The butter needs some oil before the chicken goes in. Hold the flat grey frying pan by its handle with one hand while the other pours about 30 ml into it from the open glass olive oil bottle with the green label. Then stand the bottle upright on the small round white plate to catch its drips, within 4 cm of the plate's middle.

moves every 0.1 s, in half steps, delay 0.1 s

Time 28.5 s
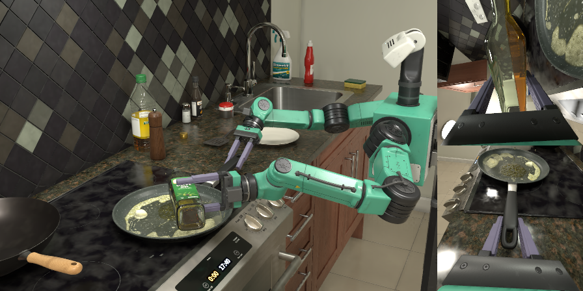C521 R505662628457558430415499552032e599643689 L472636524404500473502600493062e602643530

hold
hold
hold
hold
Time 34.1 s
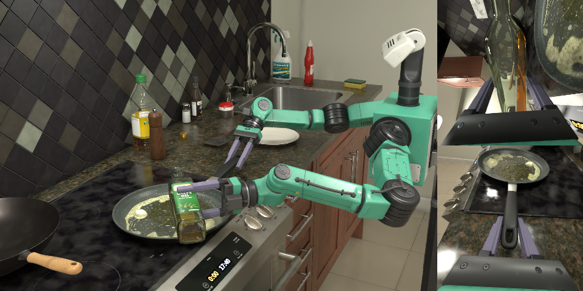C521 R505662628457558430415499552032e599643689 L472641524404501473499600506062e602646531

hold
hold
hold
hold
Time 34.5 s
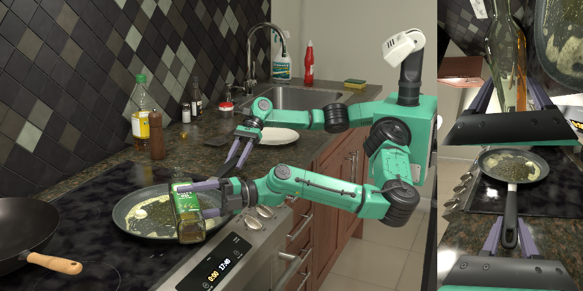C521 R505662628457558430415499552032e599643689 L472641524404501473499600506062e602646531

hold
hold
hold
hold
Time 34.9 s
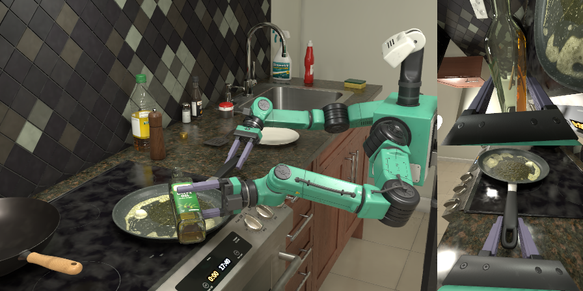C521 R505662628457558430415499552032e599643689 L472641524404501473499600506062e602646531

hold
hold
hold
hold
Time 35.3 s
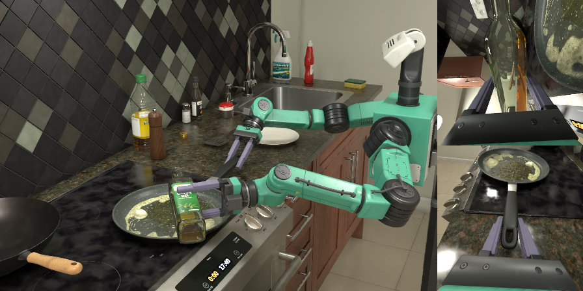C521 R505662628457558430415499552032e599643689 L472641524404501473499600506062e602646531

hold
hold
hold
hold
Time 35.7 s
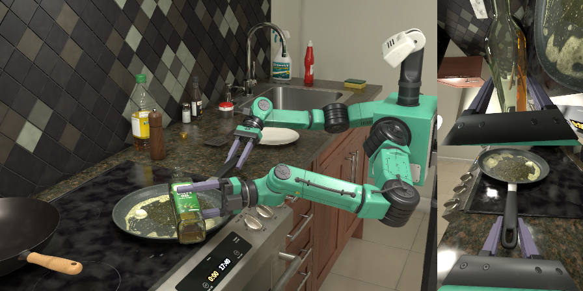C521 R505662628457558430415499552032e599643689 L472641524404501473499600506062e602646531

hold
hold
hold
hold
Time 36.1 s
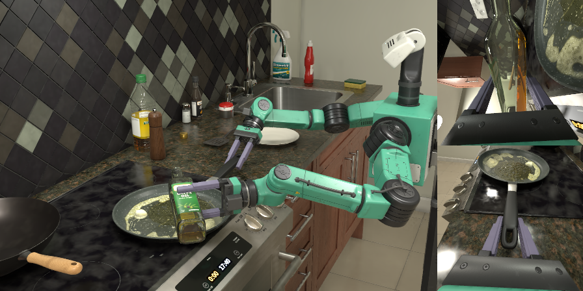C521 R505662628457558430415499552032e599643689 L472641524404501473499600506062e602646531

hold
hold
hold
hold
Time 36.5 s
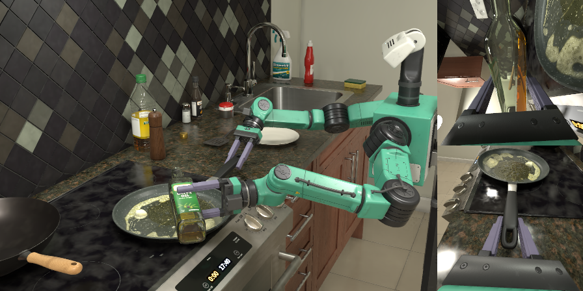C521 R505662628457558430415499552032e599643689 L472641524404501473499600506062e602646531

hold
hold
hold
hold
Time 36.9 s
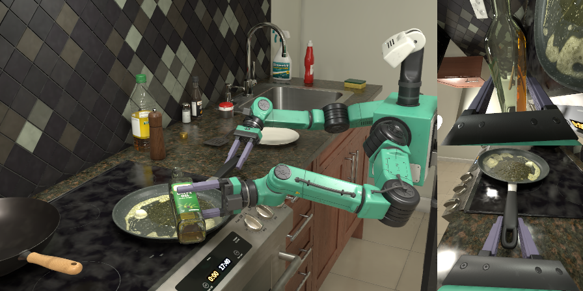C521 R505662628457558430415499552032e599643689 L472641524404501473499600506062e602646531

hold
hold
hold
hold
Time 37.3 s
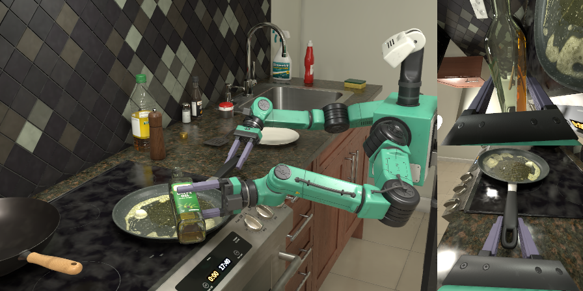C521 R505662628457558430415499552032e599643689 L472641524404501473499600506062e602646531

hold
hold
hold
hold
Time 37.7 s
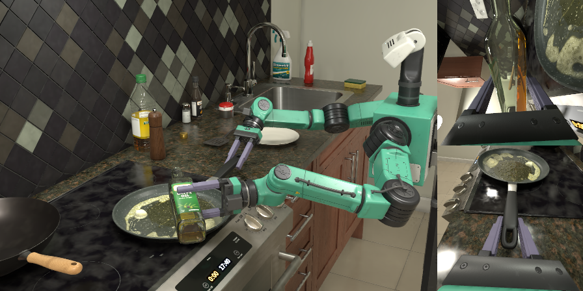C521 R505662628457558430415499552032e599643689 L472641524404501473499600506062e602646531

hold
hold
hold
hold
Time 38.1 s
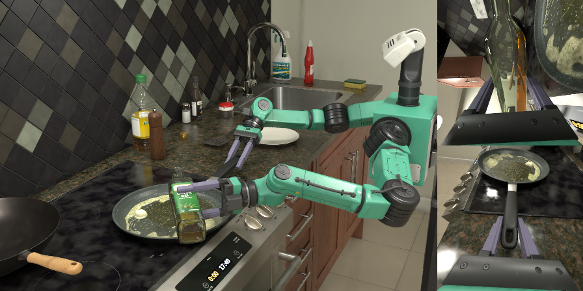C521 R505662628457558430415499552032e599643689 L472641524404501473499600506062e602646531

hold
hold
hold
hold
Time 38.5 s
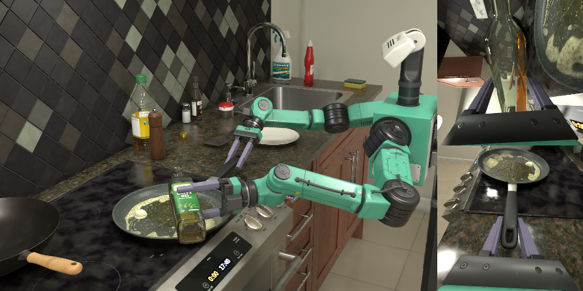C521 R505662628457558430415499552032e599643689 L472641524404501473499600506062e602646531

hold
hold
hold
hold
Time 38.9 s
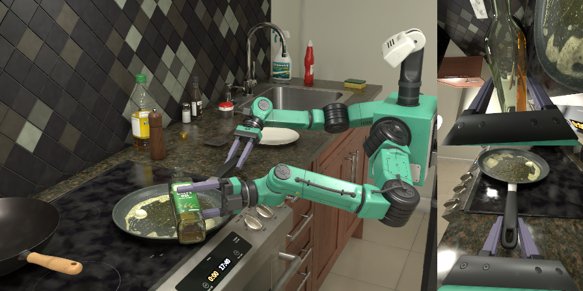C521 R505662628457558430415499552032e599643689 L472641524404501473499600506062e602646531

hold
hold
hold
hold
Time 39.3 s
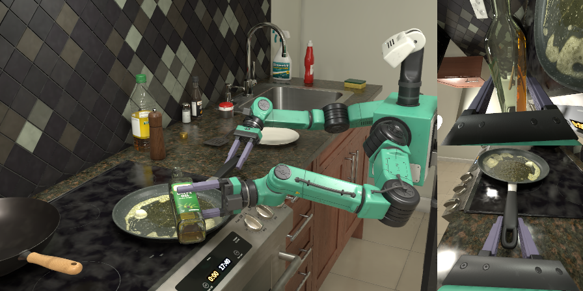C521 R505662628457558430415499552032e599643689 L472641524404501473499600506062e602646531

hold
hold
hold
hold
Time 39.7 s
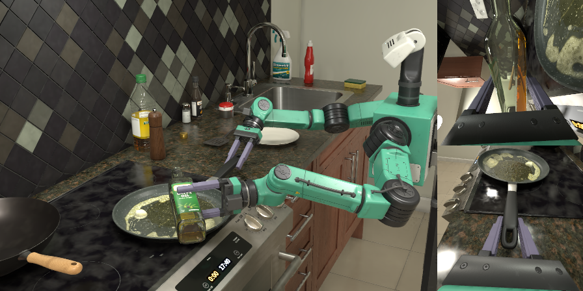C521 R505662628457558430415499552032e599643689 L472641524404501473499600506062e602646531

hold
hold
hold
hold
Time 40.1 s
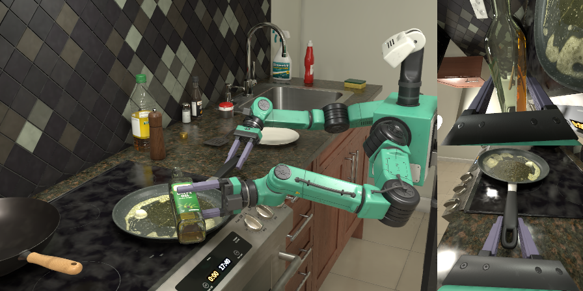C521 R505662628457558430415499552032e599643689 L472641524404501473499600506062e602646531

hold
hold
hold
hold
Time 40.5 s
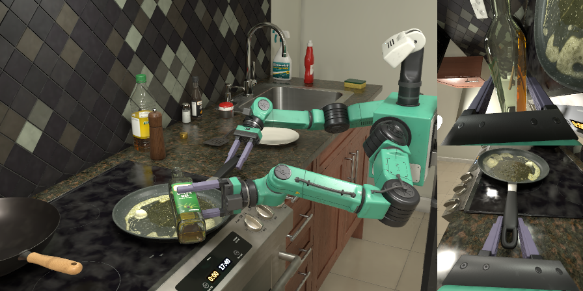C521 R505662628457558430415499552032e599643689 L472641524404501473499600506062e602646531

hold
hold
hold
hold
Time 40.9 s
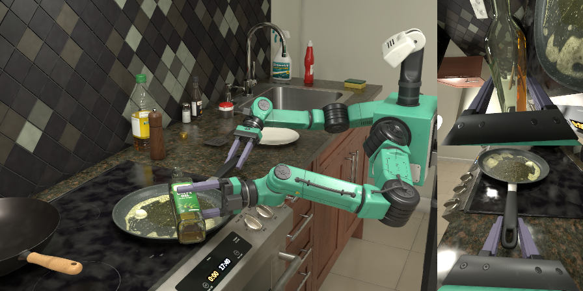C521 R505662628457558430415499552032e599643689 L472641524404501473499600506062e602646531

hold
hold
hold
hold
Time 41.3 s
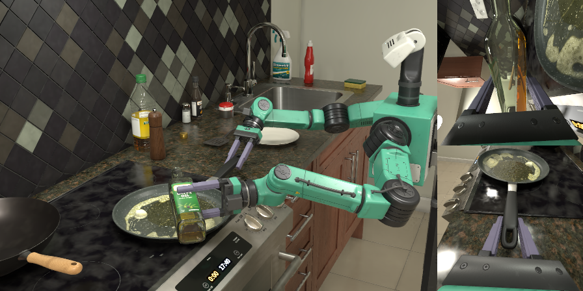C521 R505662628457558430415499552032e599643689 L472641524404501473499600506062e602646531

hold
hold
hold
hold
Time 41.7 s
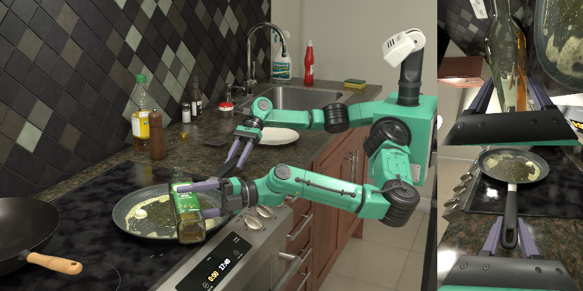C521 R505662628457558430415499552032e599643689 L472641524404501473499600506062e602646531

hold
hold
hold
hold
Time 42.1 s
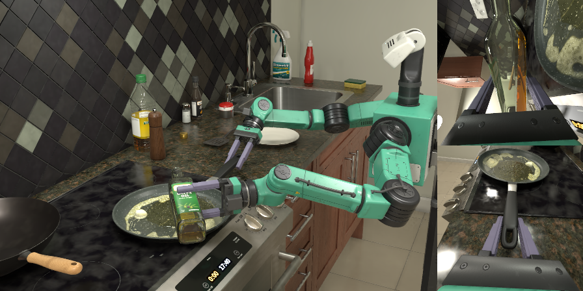C521 R505662628457558430415499552032e599643689 L472641524404501473499600506062e602646531

hold
hold
hold
hold
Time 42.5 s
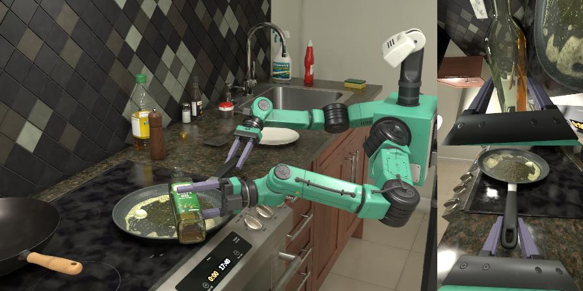C521 R505662628457558430415499552032e599643689 L472641524404501473499600506062e602646531

hold
R506498500500498500540 L505492503505500503500
R506498500500498500540 L503490503511500503500
R506498500500498500540 L504484505518500505500
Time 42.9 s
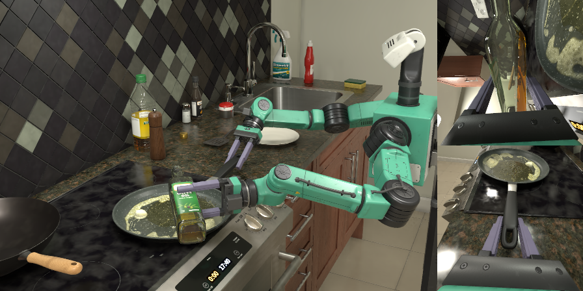C521 R505662628457558430415499552052e599643689 L472640524404501473498599510062e602646531

R506494505498500501528 L504476507525500505500
R512486513 L505468515531502505500
R520478525500500500500 L507462529533502507500
R531468541 L519464557531504507500
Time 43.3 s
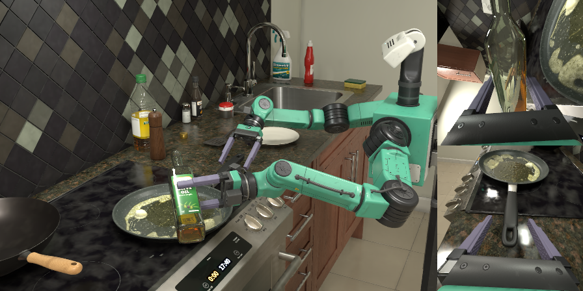C521 R507660630457557430415500552080e600644692 L472636527403503474494594533062e601647531

R541456555 L534466586529506508500e502524506
R553450568 L542468600527508507500e500528508
R560446574499502498500 L541468605523510506500e494520508
R565446577499504498500 L541472603520510504500
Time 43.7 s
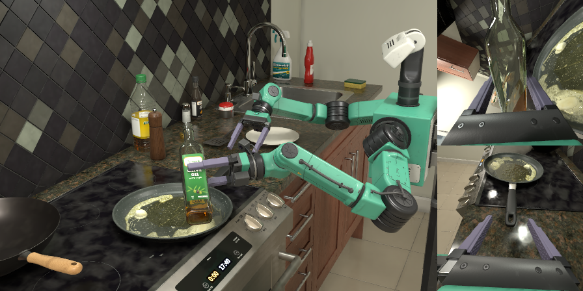C521 R516650644457558431415500553080e605645706 L479630547402504480492585552062e601652533

R565448577501506498500e538502558 L543474602520510503500
R567452578503510497500 L543472604518512503500
R568454580503512497500 L541470605518512503500
R570458581503512497500 L541472605517512501500e464484504
